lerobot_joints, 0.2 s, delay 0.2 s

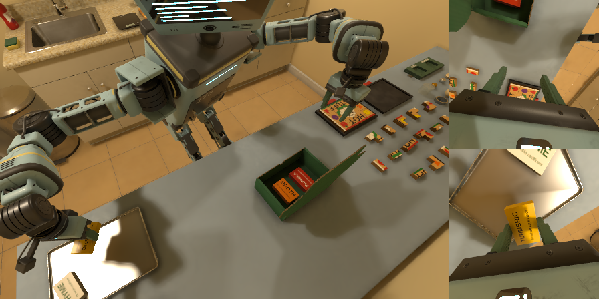R joints 121 113 -84 100 91 -99 31, 252 -666 960, 0 0 -100, -69 -72 -1, 51. L joints 135 29 -89 82 104 -101 -47, 554 160 1071, -1 0 -100, -98 21 1, 70. Torso joints 393. Base. Camera 643 -470 1584, -41 40 -82, 72 69 -2
{"right_j1.pos": 121.2, "right_j2.pos": 113.3, "right_j3.pos": -84.4, "right_j4.pos": 100.3, "right_j5.pos": 90.6, "right_j6.pos": -98.6, "right_j7.pos": 30.9, "right_grip.pos": 46, "left_j1.pos": 135.0, "left_j2.pos": 29.2, "left_j3.pos": -89.4, "left_j4.pos": 82.4, "left_j5.pos": 104.2, "left_j6.pos": -101.0, "left_j7.pos": -47.5, "left_grip.pos": 63, "t1.pos": 393.4, "forward.pos": 0.0, "left.pos": 0.0, "turn_left.pos": 0.0}

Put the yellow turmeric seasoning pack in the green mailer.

{"right_j1.pos": 122.6, "right_j2.pos": 105.1, "right_j3.pos": -81.5, "right_j4.pos": 107.6, "right_j5.pos": 93.3, "right_j6.pos": -103.0, "right_j7.pos": 40.2, "right_grip.pos": 44, "left_j1.pos": 134.8, "left_j2.pos": 29.2, "left_j3.pos": -89.5, "left_j4.pos": 82.5, "left_j5.pos": 104.1, "left_j6.pos": -100.9, "left_j7.pos": -47.5, "left_grip.pos": 63, "t1.pos": 395.2, "forward.pos": -0.1, "left.pos": -0.1, "turn_left.pos": 0.0}
